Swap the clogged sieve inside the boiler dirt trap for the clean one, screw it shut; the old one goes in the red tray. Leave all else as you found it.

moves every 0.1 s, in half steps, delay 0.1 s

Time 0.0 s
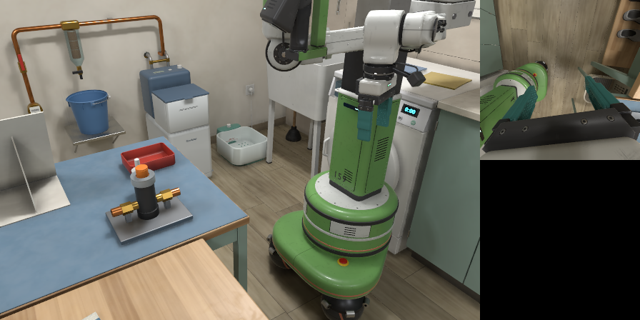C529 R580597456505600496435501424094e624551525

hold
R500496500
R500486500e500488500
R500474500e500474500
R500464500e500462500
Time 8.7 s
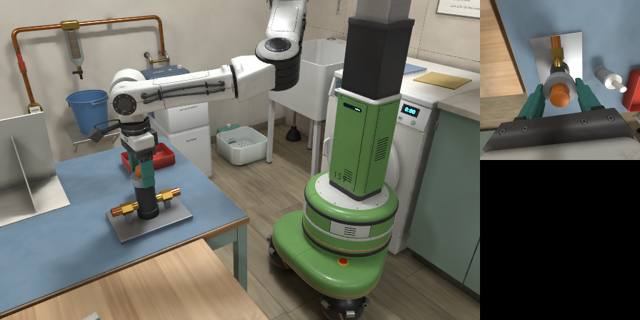C529 R440625451500600500427500568059e521557458

R500500500500386500500
R500500500500386500500
R500500500500388500500e502518507
R500500500500388500500
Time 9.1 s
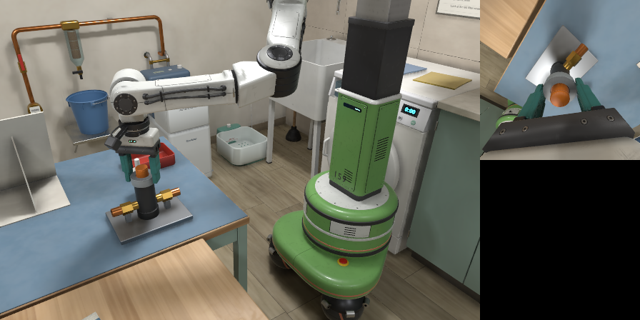C529 R440625451500600500400500492059e522561460

R500500500500388500500
R500500500500386500500e502520509
R500500500500386500500
R502500501500388500500
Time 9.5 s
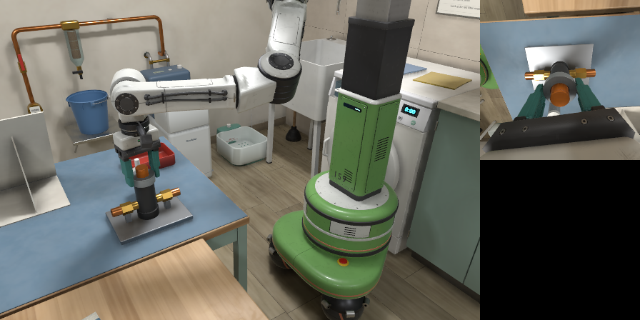C529 R440625451500600500439500421059e522566462

R502500501500388500500
R502500501500388500500e499522512
R502500501500388500500
R502500501500388500500
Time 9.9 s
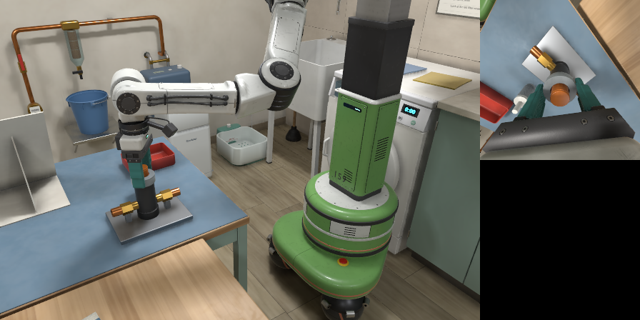C529 R440625451500600500517500401059e521571465

R502500501500388500500e498524514
R502500501500388500500
R502500501500388500500
R502500501500386500500e495526517
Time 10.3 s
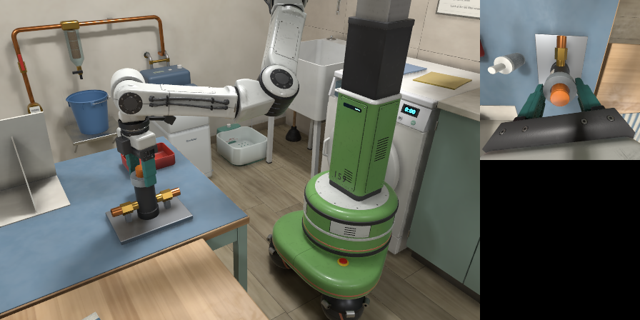C529 R440625451500600500584500446059e520576468

R502500501500386500500
R500500500500388500500
R500500500500388500500e492524521
R500500500500388500500
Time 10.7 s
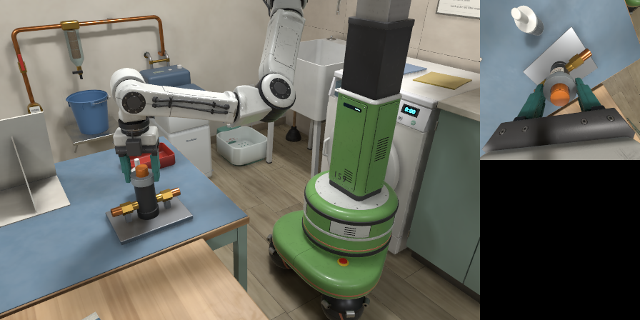C529 R440625451500600500597500526059e518581472

R500500500500394500510
R500500500500426500507
R500500500500462500500
R500500500500486500500
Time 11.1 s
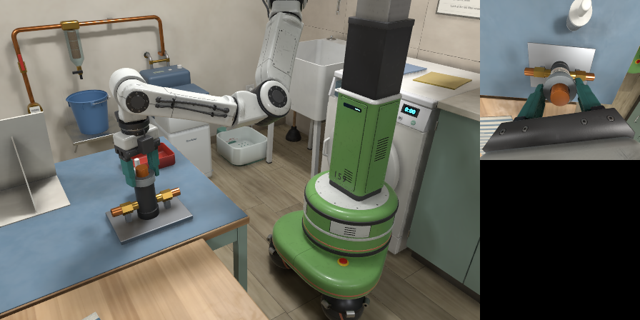C529 R440625451500600500562500579063e517585476

R499500502
hold
hold
hold
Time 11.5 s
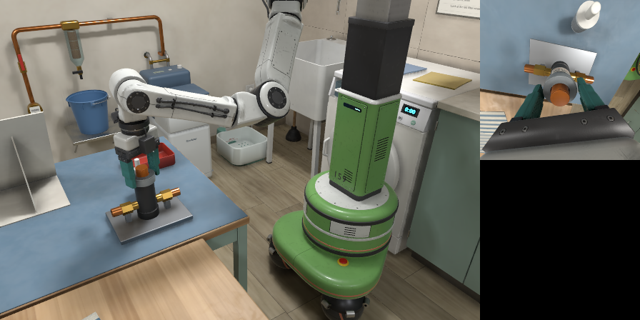C529 R440625451500600500559500581066e517586476

hold
R500500500500546500500e508486486
R500500500500592500500
R502498499500610500500
R500498500500612500500e511474478
